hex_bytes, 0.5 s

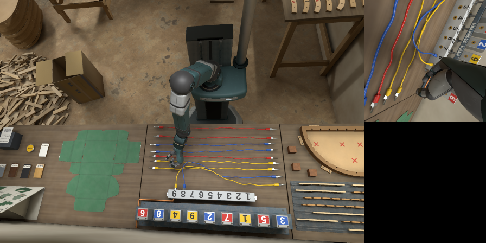R -257 1293 277, -80 55 -23, 48 36 -80, 12, tips 15 28 125, 15 66 125, 6 44 74. Base. Camera 1388, -13 92 37, 99 14 0

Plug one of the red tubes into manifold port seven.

7EA6309288C99A9BE7E21800800800800800800800800800800800800
